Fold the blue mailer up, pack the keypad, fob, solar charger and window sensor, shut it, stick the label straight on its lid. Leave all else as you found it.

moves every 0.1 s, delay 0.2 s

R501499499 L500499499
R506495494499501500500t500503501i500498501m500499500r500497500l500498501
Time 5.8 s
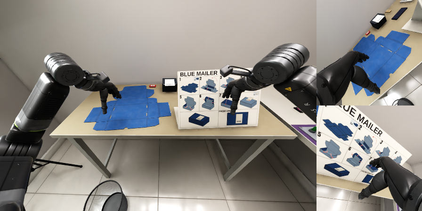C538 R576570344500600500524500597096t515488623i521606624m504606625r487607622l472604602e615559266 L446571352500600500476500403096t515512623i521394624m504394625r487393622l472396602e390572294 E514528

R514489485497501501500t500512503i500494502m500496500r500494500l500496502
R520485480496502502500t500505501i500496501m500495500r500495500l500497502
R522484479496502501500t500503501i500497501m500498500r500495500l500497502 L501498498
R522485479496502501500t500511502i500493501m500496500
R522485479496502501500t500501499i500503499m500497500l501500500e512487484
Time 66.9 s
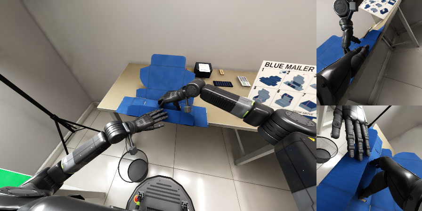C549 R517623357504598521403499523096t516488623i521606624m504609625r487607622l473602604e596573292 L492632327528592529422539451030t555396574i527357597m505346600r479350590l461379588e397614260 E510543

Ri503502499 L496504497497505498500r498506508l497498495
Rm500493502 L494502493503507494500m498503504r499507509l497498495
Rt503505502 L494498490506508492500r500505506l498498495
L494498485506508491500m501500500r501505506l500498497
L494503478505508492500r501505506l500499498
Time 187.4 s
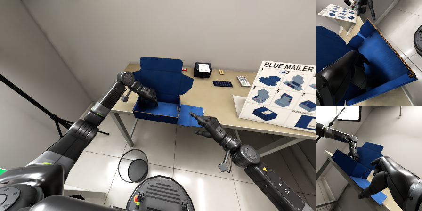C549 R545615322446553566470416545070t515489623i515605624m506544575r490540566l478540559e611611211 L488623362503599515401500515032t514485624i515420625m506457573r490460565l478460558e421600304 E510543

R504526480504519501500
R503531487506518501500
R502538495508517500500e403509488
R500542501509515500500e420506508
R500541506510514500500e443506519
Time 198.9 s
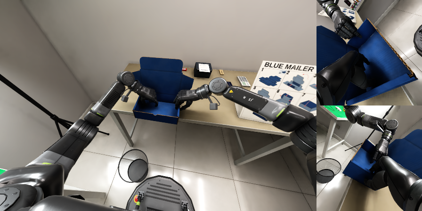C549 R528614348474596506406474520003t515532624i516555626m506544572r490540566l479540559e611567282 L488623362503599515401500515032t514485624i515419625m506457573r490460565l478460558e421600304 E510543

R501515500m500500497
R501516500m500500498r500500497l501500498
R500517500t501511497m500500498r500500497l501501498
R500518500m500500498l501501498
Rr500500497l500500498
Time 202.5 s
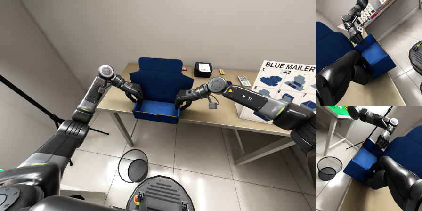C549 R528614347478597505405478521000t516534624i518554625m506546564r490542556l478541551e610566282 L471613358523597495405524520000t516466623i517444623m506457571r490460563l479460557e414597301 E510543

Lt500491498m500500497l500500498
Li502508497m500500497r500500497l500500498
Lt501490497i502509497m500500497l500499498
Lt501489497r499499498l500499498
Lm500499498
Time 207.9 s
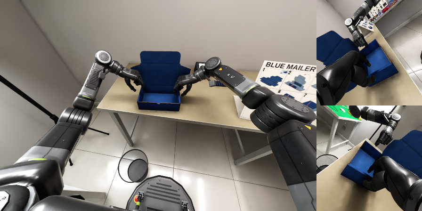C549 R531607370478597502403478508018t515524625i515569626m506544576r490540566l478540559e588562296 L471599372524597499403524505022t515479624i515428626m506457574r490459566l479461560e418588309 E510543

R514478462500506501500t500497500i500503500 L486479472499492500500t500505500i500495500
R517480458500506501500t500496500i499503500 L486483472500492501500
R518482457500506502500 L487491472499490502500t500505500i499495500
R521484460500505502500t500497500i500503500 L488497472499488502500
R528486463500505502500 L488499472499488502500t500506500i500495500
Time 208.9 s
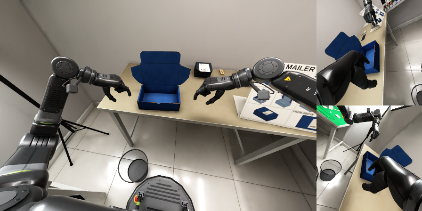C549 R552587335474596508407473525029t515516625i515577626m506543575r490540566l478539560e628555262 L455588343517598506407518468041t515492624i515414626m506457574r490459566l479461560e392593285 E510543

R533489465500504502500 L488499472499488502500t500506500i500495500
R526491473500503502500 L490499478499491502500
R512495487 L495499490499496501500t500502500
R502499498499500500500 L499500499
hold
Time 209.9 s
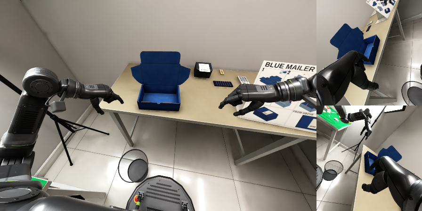C549 R570581317471595511411469533032t515514625i515579626m506543575r490540566l478539560e637553237 L449588329512599508416514447054t515501624i515406626m506457574r490459566l479461560e382593271 E510543

R493492503503500505500
R490487503505500508500
R487483505506500511500
R486479506507501513500
R485474508509502515500
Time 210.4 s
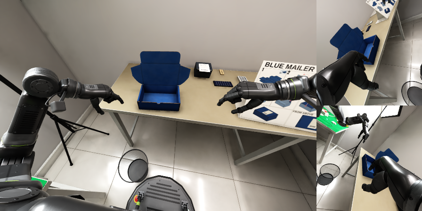C549 R567577318464592515413461531032t515514625i515579626m506543575r490540566l478539560e637554237 L449588329512599507416514448054t515501624i515406626m506457574r490459566l479461560e382593271 E510543

R486470509510503517500e500501499
R488466511510505519500e501501496
R492463514510509520500
R497463516510511520500
R503463518508514520500
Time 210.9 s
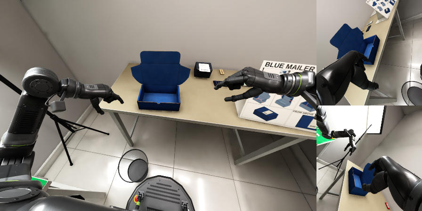C549 R558562324441574531430433526032t515514625i515579626m506543575r490540566l478539560e637555237 L449588329512599507416514448054t515501624i515406626m506457574r490459566l479461560e382593271 E510543

R509466521506516520500e501505495
R515471522504519519500e500504497
R521478523500521517500e501506494
R525486521497521513500e500507495
R527495519494522510500e500507495
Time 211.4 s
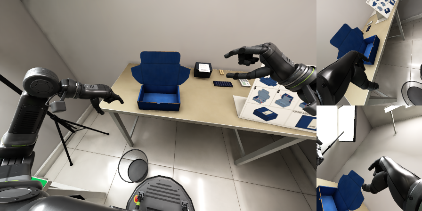C549 R561542335431545558467410530032t515514625i515579626m506543575r490540566l478539560e637558235 L449588329512599507416514448054t515501624i515406626m506457574r490459566l479461560e382593271 E510543

R527505516490521507500
R526514511486519502500e500508494
R522519504485516499500e500507493
R517525496483512495500e500507491
R511526488482507492500e500507491
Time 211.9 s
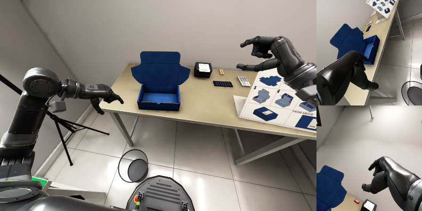C549 R576542345451545574496413550032t515514625i515579626m506543575r490540566l478539560e637561232 L449588329512599507416514448054t515501624i515406626m506457574r490459566l479461560e382593271 E510543

R505526480482502489500e500506490
R500525474483497487500e500505490
R495523469484493486500e500503490
R491522465484489486500e500503492
R489519463486485486500e500503492
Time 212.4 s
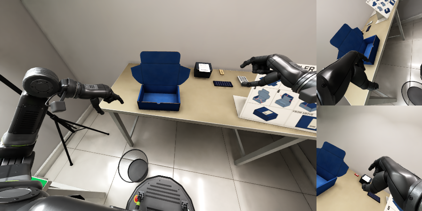C549 R582557337468573560490435575032t515514625i515579626m506543575r490540566l478539560e637565227 L449588329512599507416514448054t515501624i515406626m506457574r490459566l479461560e382593271 E510543

R489516461488483487500e499503493
R489513461489482489500e500502492
R489511463491482490500e500502494
R491508465493482491500e499502496
R492506469494483493500e500501495
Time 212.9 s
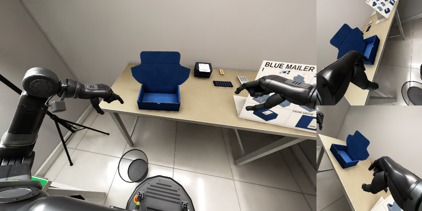C549 R577568318476591535459458581032t515514625i515579626m506543575r490540566l478539560e637566222 L449588329512599508416514448054t515501624i515406626m506457574r490459566l479461560e382593271 E510543

R493504473495485494500e500500497
R495502478496488496500
R497501483497491497500
R498501489498494498500
R499501495499496499500
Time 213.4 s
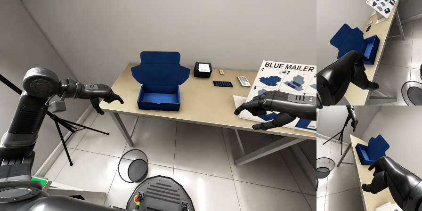C549 R572572299482597516430475567032t515514625i515579626m506543575r490540566l478539560e637566219 L449588329512599508416514448054t515501624i515406626m506457574r490459566l479461560e382593271 E510543

R500500499
R500499500500500500500
R500499500
hold
Li500499500
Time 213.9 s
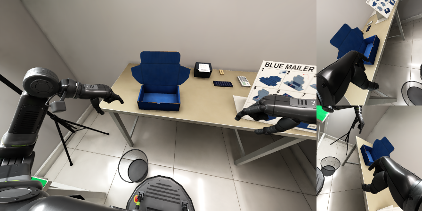C549 R572572296483597514425478562032t515514625i515579626m506543575r490540566l478539560e637567219 L449589329512599508416514448054t515501624i515406626m506457574r490459566l479461560e382593271 E510543

Lt500502500i502497500m500500508
Lt500506500i505493500m499492528
Lt500509499i506490499m499465546
Lt500509498i507492498m500443540
Lm501453522
Lm502471503
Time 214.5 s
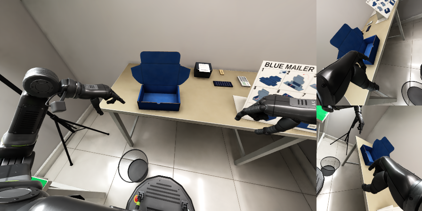C549 R572573296483598514425478562032t515514625i515579626m506543575r490540566l478539560e637567219 L449588329512599508416514448068t515506624i519398625m505448604r490459566l479461560e382593271 E510543

Lm501487500
hold
Lm500496500
B502496499
B507490496
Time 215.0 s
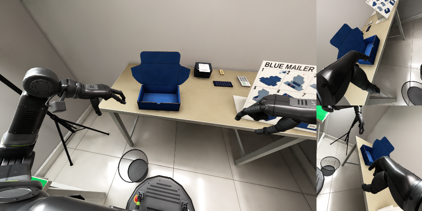C549 R572572296483598514425478562032t515514625i515579626m506543575r490540566l478539560e637567219 L449588329512599508416514448096t515512623i524399626m506396625r490459566l479461560e382593271 E510543

B512483493
B516475490
B521468488
B525462486
B528457483
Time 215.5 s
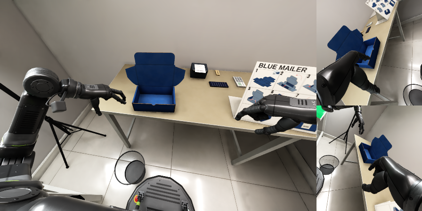C549 R572572296483598514425478562032t515514625i515579626m506543575r490540566l478539560e640567220 L449589330512599508416514448096t515512623i524399626m506394625r490459566l479461560e385593273 E510543

B530453481
B533449480
B535445479
B537443478
B537442478
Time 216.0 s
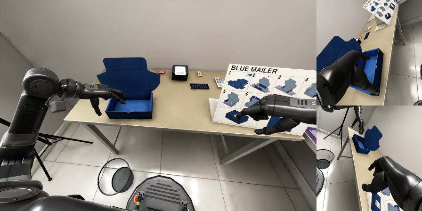C549 R572572296483598514425478562032t515514625i515579626m506543575r490540566l478539560e638567219 L449589330512599508416514448096t515512623i524399626m506394625r490459566l479461560e383593271 E510543

B537441478
B537442478
B536445478
B534447479
B532450481
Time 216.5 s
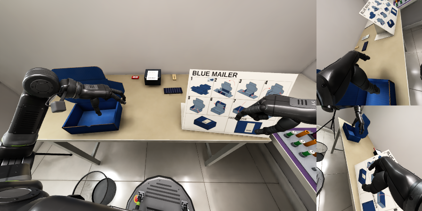C549 R572573296483597514425478562032t515514625i515579626m506543575r490540566l478539560e637567219 L449588329512599507416514448096t515512623i524399626m506394625r490459566l479461560e382593271 E510543

B530454482
B527459484
B523464486
B519471489
B514478492
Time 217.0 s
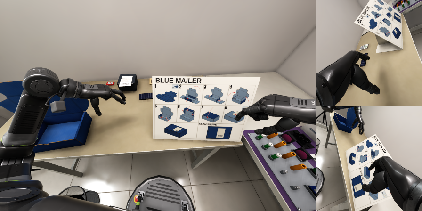C549 R572573296482597514425478562032t515514625i515579626m506543575r490540566l478539560e636567219 L449588329512599507416514448096t515512623i524399626m506394625r490459566l479461560e381593271 E510543

B510485494
B505492497
hold
hold
hold
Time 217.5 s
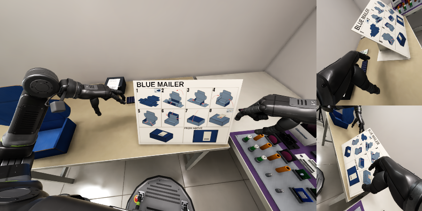C549 R571573296482597514425478562032t515514625i515579626m506543575r490540566l478539560e636566219 L448588329512599507416514448096t515512623i524398626m506394625r490459566l479461560e381593270 E510543

hold
hold
hold
E510500
E535499
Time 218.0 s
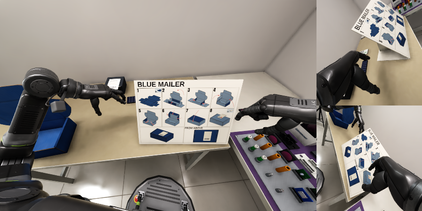C549 R572572296483597514425478562032t515514625i515579626m506543575r490540566l478539560e637567219 L449588329512599508416514448096t515512623i524398626m506394625r490459566l479461560e382593271 E510543

E567497
E590496
E594495
E576496
hold
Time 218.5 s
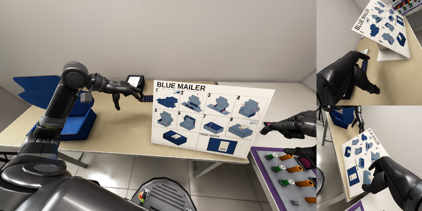C548 R582573283485598517437478574032t515514625i515579626m506543575r490540566l478539560e633567196 L466589337513599505408514463096t515512623i524398626m506394625r490459566l479461560e390593291 E520543

hold
hold
hold
hold
hold
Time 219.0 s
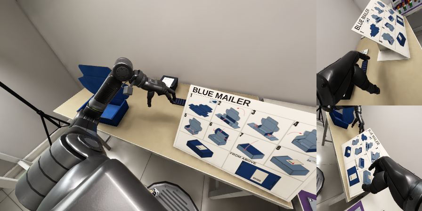C546 R593573255491598520463478590032t515514625i515579626m506543575r490540566l478539560e615567157 L500589343514599501401514493096t515512623i524398626m506394625r490459566l479461560e414594322 E538542

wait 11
Li500496499
hold
hold
hold
hold
hold
hold
hold
hold
hold
hold
L514496514502505502500t500498501i500502501m500503500
L529493529504509503500e533488530
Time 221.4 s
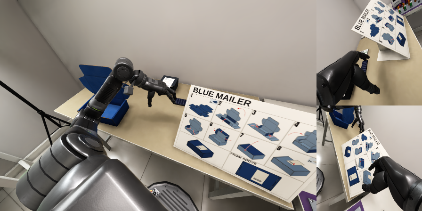C546 R593573255491598520463478590032t515514625i515579626m506543575r490540566l478539560e615567157 L501589343514599501401514493096t515512623i524394624m506394625r490459566l479461560e414594323 E538542

L535491536505510503500m500502500e545490532
L536492535505511503500t500498501i500502500m500502500
L535492533505511504500
L535493532505511503500t500497501i500501500m500503500
L538500525505509502500t500495501i500497499
